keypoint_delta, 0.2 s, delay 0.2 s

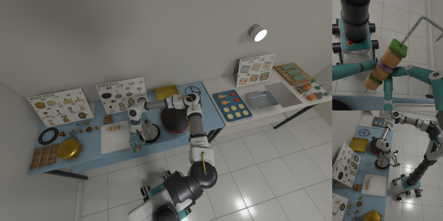R -217 953 285, -7 83 -56, -99 -1 12, 17, tips 0 -27 200, 5 6 197, -8 6 197. Base. Camera 1129, 0 85 53, 100 0 0

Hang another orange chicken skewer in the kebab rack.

R560506506429476481462476491t500522493i500484496m499487498 B500500500
